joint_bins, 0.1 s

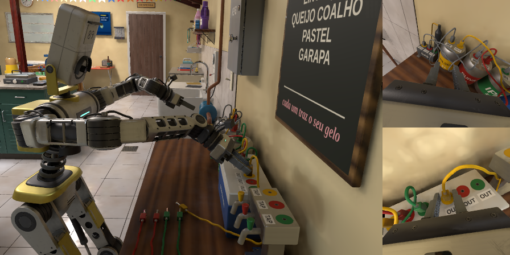R joints 99 24 -103 71 -130 58 -107, 709 -160 176, 81 -12 -58, -15 -99 0, 30. L joints 113 68 -99 132 43 -94 89, 474 328 254, 77 42 -48, 49 -87 1, 32. Torso joints 407. Base. Camera 619 -1019 553, -10 95 -28, 99 11 2

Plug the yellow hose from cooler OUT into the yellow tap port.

132 132 130 140 133 138 131 69 128 128 128 128 128 128 128 73 128 128 128 128
